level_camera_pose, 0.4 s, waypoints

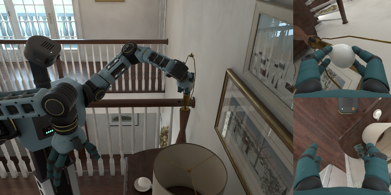R -203 499 456, 0 100 0, 68 0 73, 112, tips 19 -66 131, 19 66 131, -19 66 131, -19 -66 131. L 223 540 1050, 35 65 67, 31 -76 58, 44, tips 18 29 131, 19 -31 131, -19 -39 131, -19 32 131. Camera 1973, 1 51 86, 100 -1 0
R449625364500600500568500573112t500500500i500500500m500500500r500500500 L556635512535565567531424558044t500500500i500500500m500500500r500500500

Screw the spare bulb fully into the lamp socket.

L555635513566566537557425532026t500493498i500516496m500520497r500484496
